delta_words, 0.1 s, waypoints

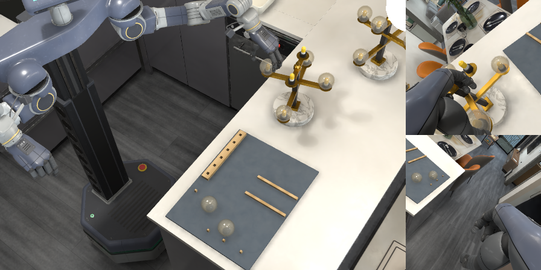R -537 1203 791, 0 100 0, 85 0 -53, 24, tips 15 20 125, 15 74 126, 6 44 75, -10 40 66, -21 40 59. L 119 1338 1297, 0 100 0, -81 0 59, 75, tips 15 -1 124, 24 -91 125, 7 -92 125, -10 -41 66, -22 -39 59. Base. Camera 1614, -6 80 59, 100 8 0

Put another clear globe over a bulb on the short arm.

R near 1 tipaway 0 close 1t501501500i499500500m500500500r500499500l500500500 L left 32 down 25 near 66 cw 3 open 1t500501500i500500500r500500499l501500499 B500500500
